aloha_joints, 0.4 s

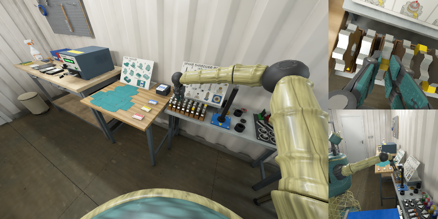R joints 109 20 61 85 88 69 87, 906 -44 89, 34 -16 -93, -38 -92 2, 18. Torso joints 557. Base. Camera 134 9 615, 76 8 -64, 11 -99 0
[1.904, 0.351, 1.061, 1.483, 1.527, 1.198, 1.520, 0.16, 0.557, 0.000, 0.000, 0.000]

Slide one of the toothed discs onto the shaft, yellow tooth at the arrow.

[1.904, 0.352, 1.062, 1.483, 1.528, 1.198, 1.519, 0.29, 0.557, 0.000, 0.000, 0.000]
